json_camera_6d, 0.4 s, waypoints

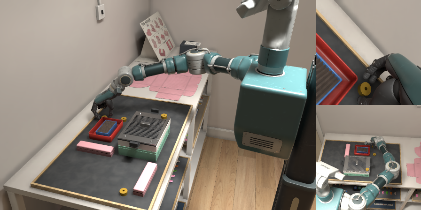R -247 52 1397, -1 88 48, -100 -2 2, 34, tips 15 23 125, 24 71 125, 6 71 125, -10 40 66, -21 39 59. Base. Camera 743, 2 -88 -48
{"arm": {"position": [-0.247, 0.052, 1.397], "rotation": [-0.027, 0.475, -0.880, -1.000, -0.021, 0.020], "gripper": 0.034, "thumb": [0.015, 0.023, 0.125], "index": [0.024, 0.071, 0.125], "middle": [0.006, 0.071, 0.125], "ring": [-0.010, 0.040, 0.066], "little": [-0.021, 0.039, 0.059]}, "base": [0.000, 0.000, 0.000]}

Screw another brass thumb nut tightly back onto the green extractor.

{"arm": {"position": [-0.246, 0.051, 1.396], "rotation": [-0.027, 0.475, -0.879, -1.000, -0.020, 0.020], "gripper": 0.021, "thumb": [0.015, 0.029, 0.125], "index": [0.024, 0.064, 0.125], "middle": [0.006, 0.064, 0.125], "ring": [-0.010, 0.041, 0.066], "little": [-0.021, 0.039, 0.059]}, "base": [0.000, 0.000, 0.000]}
